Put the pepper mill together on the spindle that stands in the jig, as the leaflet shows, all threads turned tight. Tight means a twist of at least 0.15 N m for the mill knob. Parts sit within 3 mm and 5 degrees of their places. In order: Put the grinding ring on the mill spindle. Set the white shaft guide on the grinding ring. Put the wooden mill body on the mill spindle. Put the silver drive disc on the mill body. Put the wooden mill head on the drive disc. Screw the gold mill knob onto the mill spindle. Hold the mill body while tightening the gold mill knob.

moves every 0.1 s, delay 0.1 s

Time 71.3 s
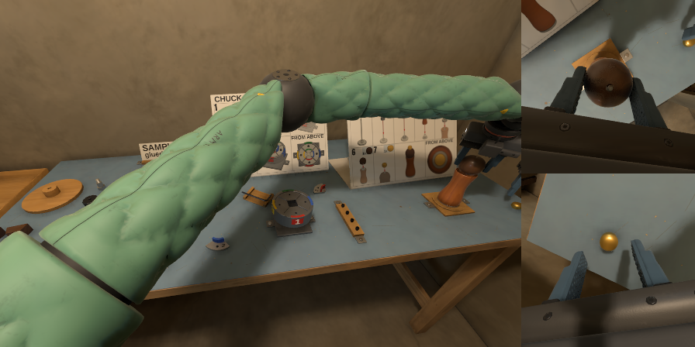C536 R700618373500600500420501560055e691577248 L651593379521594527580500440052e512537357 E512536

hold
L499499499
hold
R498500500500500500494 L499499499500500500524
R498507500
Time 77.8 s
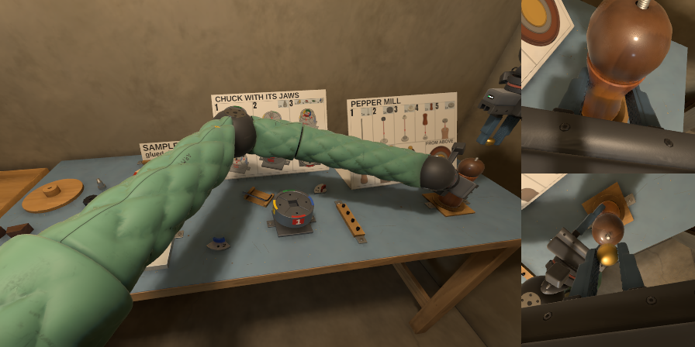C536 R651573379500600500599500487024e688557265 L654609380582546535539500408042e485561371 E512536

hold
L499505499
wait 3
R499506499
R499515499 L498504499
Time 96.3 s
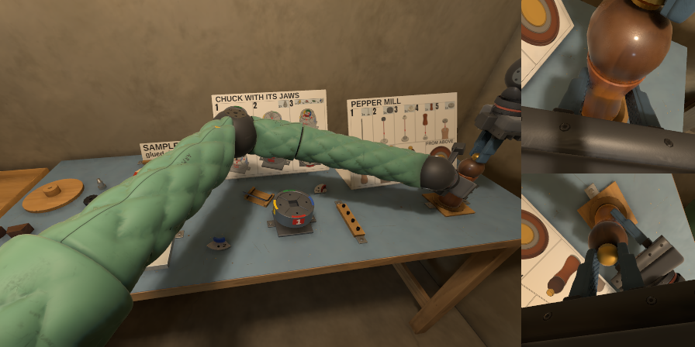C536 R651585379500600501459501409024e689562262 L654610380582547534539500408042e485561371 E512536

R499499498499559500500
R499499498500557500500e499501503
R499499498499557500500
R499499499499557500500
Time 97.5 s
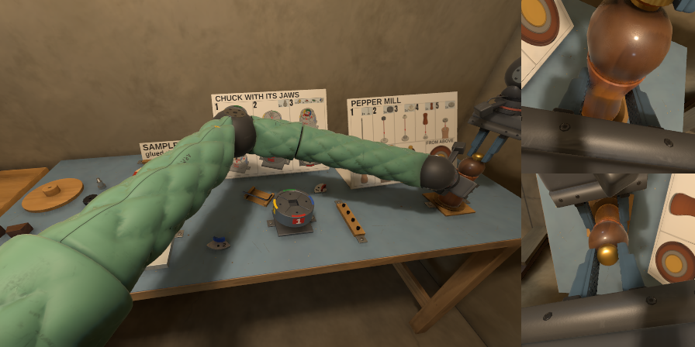C536 R651584379500600500487500599024e689562263 L654608380582546535539500408042e484560371 E512536

R498499499500558500500
R498499499500557500500e499502502
R498499499500554500500
R498499499500535500500
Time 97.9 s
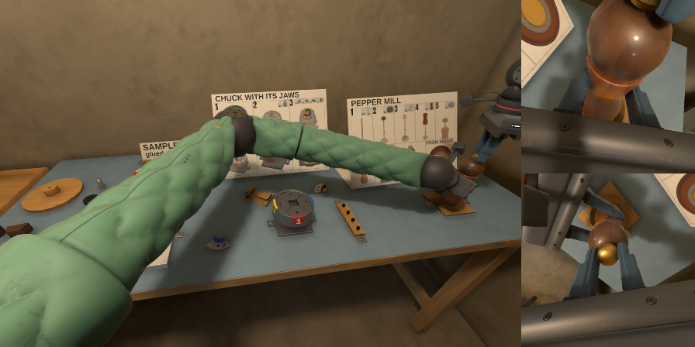C536 R651585379500600500564500577024e689563263 L654609380582546534539500408042e484561371 E512536

hold
hold
R498499499500500500500
hold
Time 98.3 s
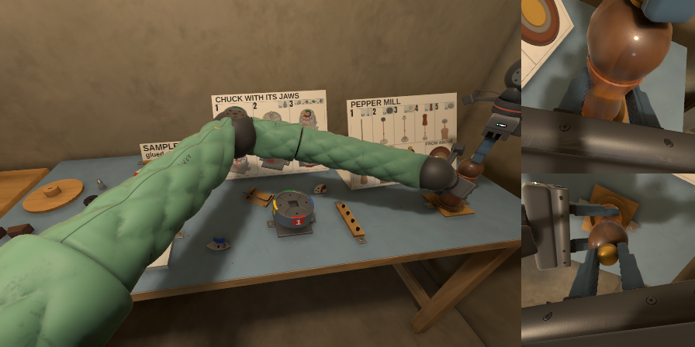C536 R651585379500600500572500569024e689563263 L654609380582546535539500408042e484561371 E512536

hold
R499498499500500500500
hold
hold
hold
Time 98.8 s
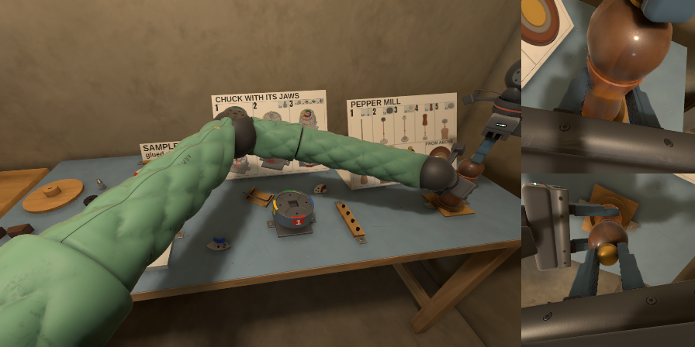C536 R651585378500600500573500568024e689563263 L654609380582546534539500408042e484561371 E512536

R499498499500500500500
hold
hold
hold
R499498499500500500512
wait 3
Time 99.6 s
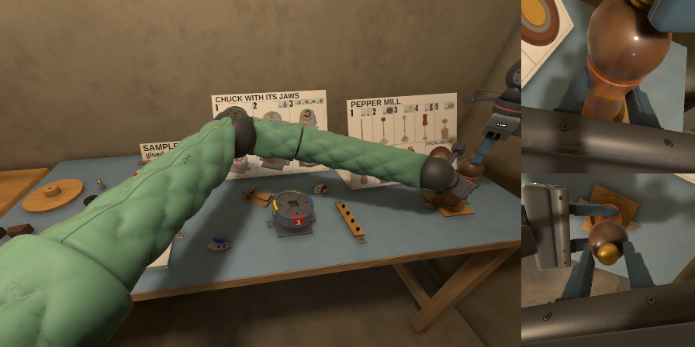C536 R651585378499600500573500568036e689563263 L654609380582546534539500408042e485561371 E512536

hold
R498499500500486500500
R498499500500467500500
R498499499500453500500
R499498499500446500500
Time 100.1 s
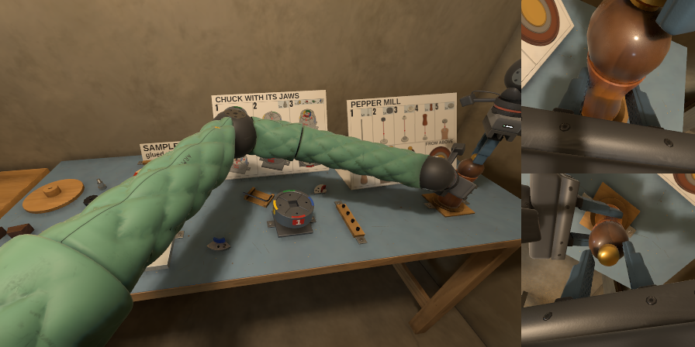C536 R651585378499600500532501595036e689563263 L654609380582546534539500408042e485561371 E512536

R499498499500443500500
R499498500501443500500
R498498500501442500500e499498503
R498498499500443500500
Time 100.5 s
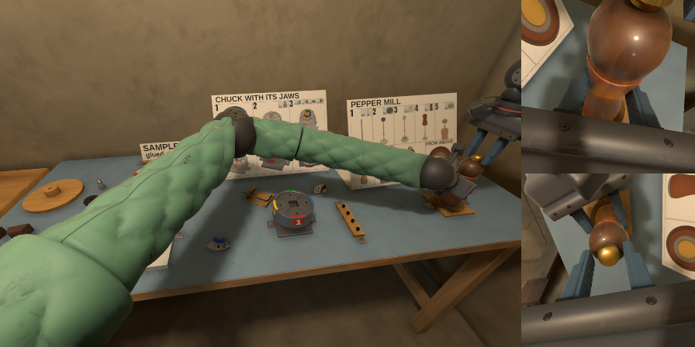C536 R651585379499600500452500588036e689563263 L654610380582546534539500408042e485561371 E512536

R499498499500443499500
R499499499500442500500
R499499499500443500500
R499499499500443500500
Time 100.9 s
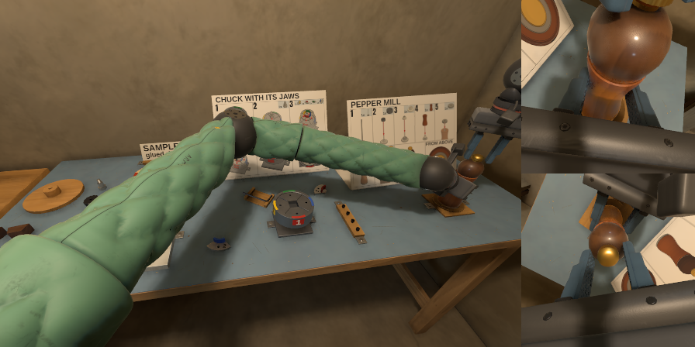C536 R651585378500600499406500535036e689563263 L654610380582546534539500408042e485561371 E512536

R499498500500441500500
R499498500500442500500e499499503
R499498499500443500500
R499498499500441500500
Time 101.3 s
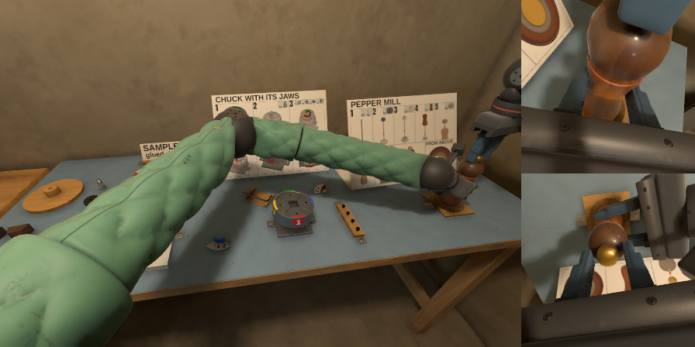C536 R651585379501600500412500453036e689562263 L654609380582546535539500408042e485561371 E512536

R499498499500442500500
R499499499500442500500
R499498499500442501500
R499498500500442501500
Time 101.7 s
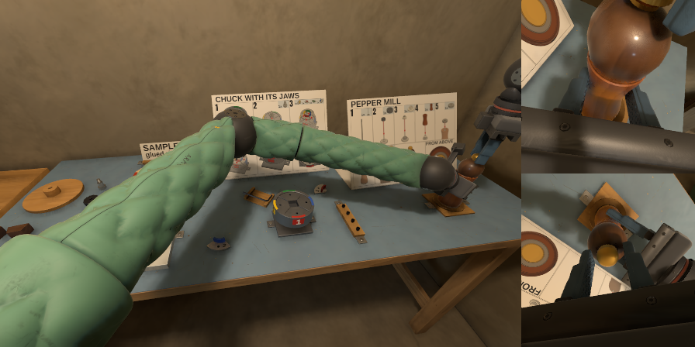C536 R651585379500600500486500401036e689562263 L654609380582546534539500408042e485561371 E512536

R499498500500443500500e499498503
R498499499500443500500
R498498499500442500500
R499498499500443500500
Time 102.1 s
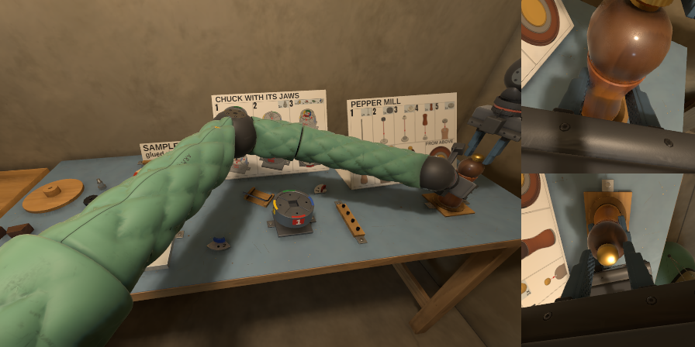C536 R651585379500600500555500416036e689562262 L654609380582546534539500408042e485561371 E512536

R499498500500443500500
R499499499500442500500
R499499499500450500500
R499498499500471500500
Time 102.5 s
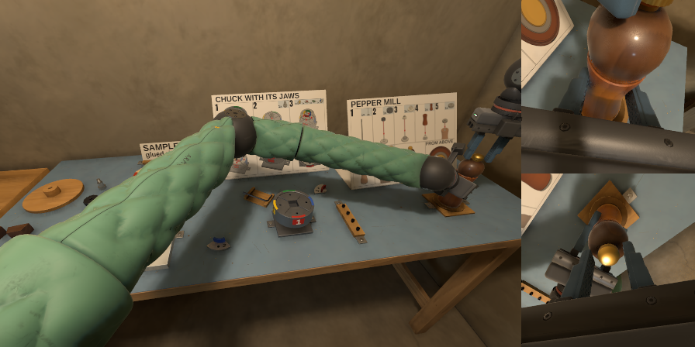C536 R651585379500600500599500485036e689562263 L654609380582546535539500408042e485561371 E512536

hold
hold
R499498499501501500464
hold
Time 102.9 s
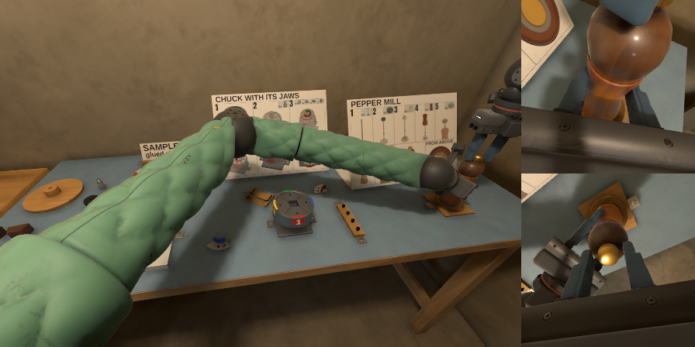C536 R651585379499600500599501487036e689562262 L654609380582546534539500408042e485561371 E512536

R499499499500500500500
hold
hold
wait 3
R499499500500523500500
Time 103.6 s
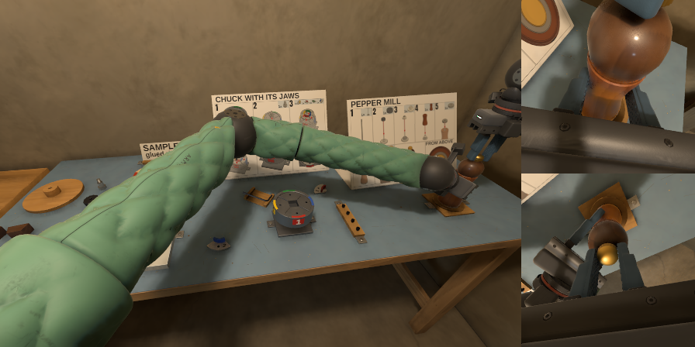C536 R651585379499600500599501487024e689562262 L654609380582546534539500408042e485561372 E512536

R499499500500546500500e499500503
R499499499500557500500
R499499499500558499500
R499499500499559500500
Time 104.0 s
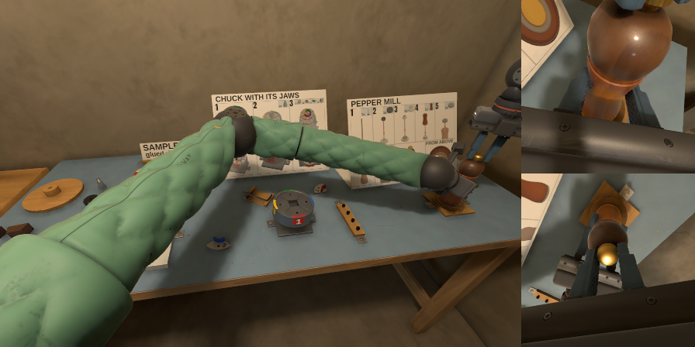C536 R651584379500600501566501425024e689561262 L654609380582546534539500408042e485560372 E512536

R499499500499559500500
R499499499500558500500
R499499499500558499500e498500505
R499499499499558500500
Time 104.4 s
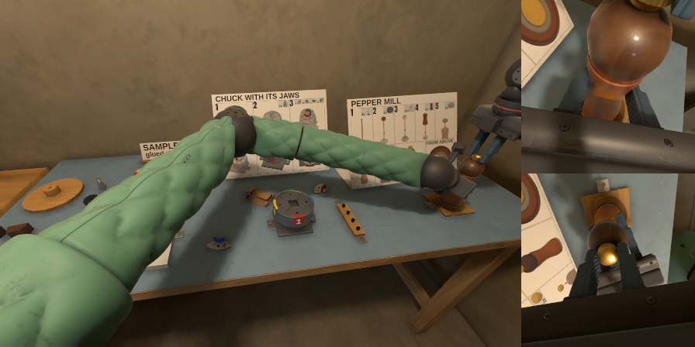C536 R651585379500600501489501401024e689562263 L654609380582546534539500408042e485561371 E512536

R499499499499558500500
R499499498500557500500
R499499498500557500500
R499499498499558500500e498500506
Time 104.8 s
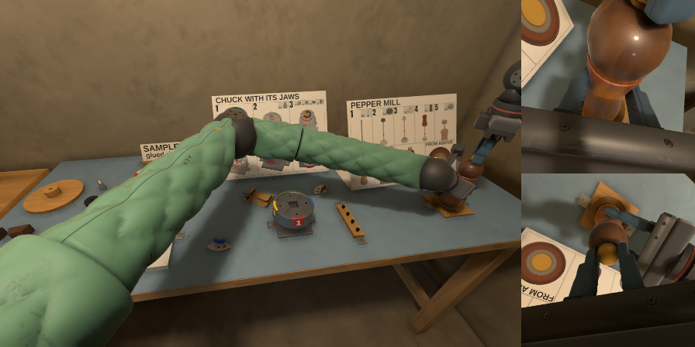C536 R651586379500600501419501441024e689563263 L654610380582546535539500408042e485561371 E512536

R499499499499558500500
R499499498500557500500
R499499498500557500500
R499499498500559500500
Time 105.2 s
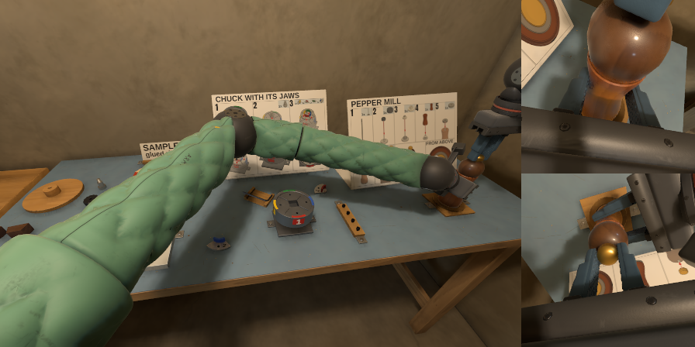C536 R651585379500600500400500509024e689562263 L654609380582546535539500408042e485561371 E512536

R498499499500559500500
R498499499500558500500
R498499499500557500500e498502505
R498499499500557500500
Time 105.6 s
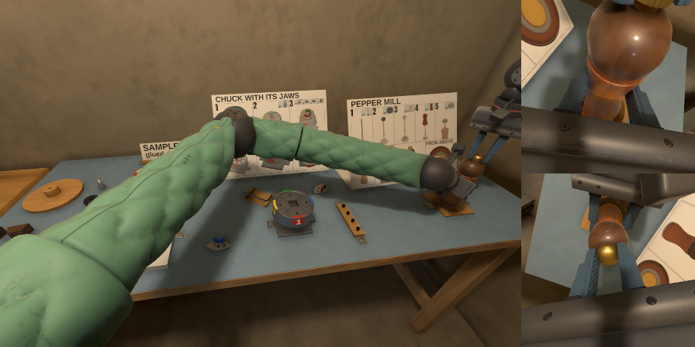C536 R651585379500600500440500580024e689563263 L654609380582546535539500408042e484561371 E512536

R498499499500558500500
R498499499500557500500e499501503
R498499499500558500500
R498499499500557500500
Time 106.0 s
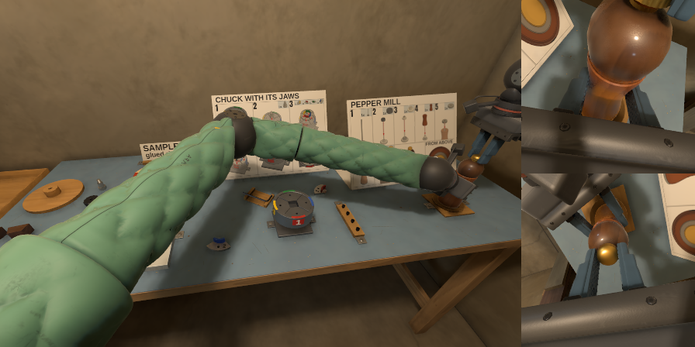C536 R651585379500600500518500598024e689562263 L654609380582546535539500408042e484561371 E512536

R498499499500555500500
R498499499500536500500
hold
R498499500500502500500
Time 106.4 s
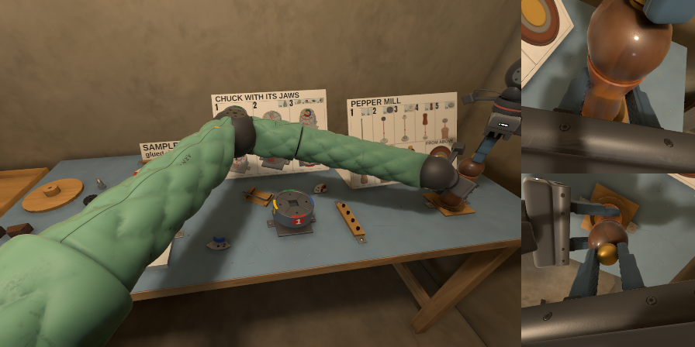C536 R651585379500600500572500569024e689563263 L654609380582546534539500408042e484561371 E512536

hold
R498499499500500500512
hold
hold
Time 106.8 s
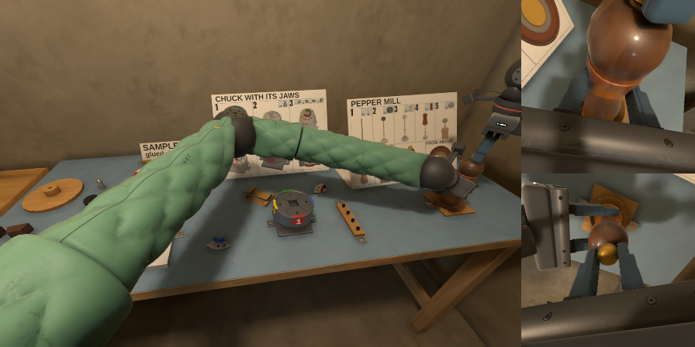C536 R651585379500600500573500569036e689563263 L654609380582546534539500408042e485561371 E512536

hold
R499498500500496500500
R499498500500477500500
R499498499500455500500
